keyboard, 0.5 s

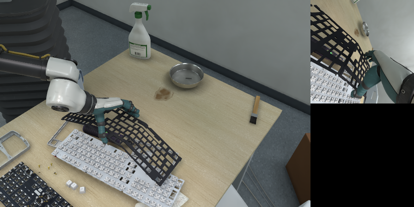R -109 661 565, 41 88 -24, 55 -3 84, 96, tips 15 -21 118, 21 114 120, 4 112 122, -12 107 122, -28 105 102. Camera 1534, 0 70 71, 100 0 0

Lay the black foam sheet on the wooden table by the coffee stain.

> d58 r1 w84 e9 thumb -2 0 0
